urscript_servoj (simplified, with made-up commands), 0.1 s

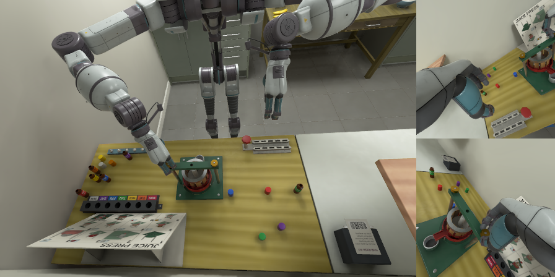R joints 96 55 -98 103 74 -48 25, 709 -201 233, -1 0 -100, 87 50 -1, 16, tips 20 39 152, 35 75 154, 9 76 154. L joints 114 64 -103 133 62 -74 74, 548 206 350, 1 0 -100, -100 1 -1, 59, tips 21 -18 153, 34 -98 155, 9 -98 155. Torso joints 571. Base. Camera 1045 54 899, -55 -12 -82, -2 99 -13
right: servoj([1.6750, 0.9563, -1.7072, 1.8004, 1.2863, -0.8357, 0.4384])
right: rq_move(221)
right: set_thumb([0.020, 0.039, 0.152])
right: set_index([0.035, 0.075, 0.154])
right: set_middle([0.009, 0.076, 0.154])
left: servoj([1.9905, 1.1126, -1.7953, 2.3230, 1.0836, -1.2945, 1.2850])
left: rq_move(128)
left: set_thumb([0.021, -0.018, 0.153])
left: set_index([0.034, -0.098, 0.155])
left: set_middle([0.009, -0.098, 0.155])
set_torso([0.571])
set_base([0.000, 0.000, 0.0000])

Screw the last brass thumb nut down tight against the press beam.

right: servoj([1.6813, 0.9394, -1.7108, 1.8604, 1.0526, -0.9719, 0.8684])
right: rq_move(252)
right: set_thumb([0.024, 0.062, 0.145])
right: set_index([0.032, 0.064, 0.150])
right: set_middle([0.008, 0.064, 0.149])
left: servoj([1.9934, 1.1116, -1.7932, 2.3235, 1.0843, -1.2968, 1.2856])
left: set_middle([0.009, -0.097, 0.155])
